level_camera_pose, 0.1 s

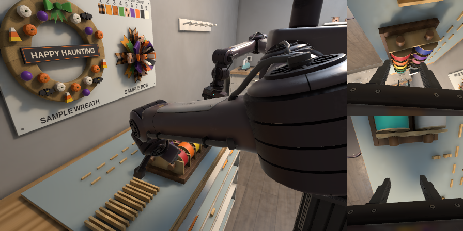R 176 364 961, -20 97 12, -84 -24 48, 60. L -35 354 561, 14 67 73, -81 -34 47, 60. Base. Camera 527, -1 37 93, 100 3 0
R544591490480597512416476548060 L491588390514567573419466547060 B500500500

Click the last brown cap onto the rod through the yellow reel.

done
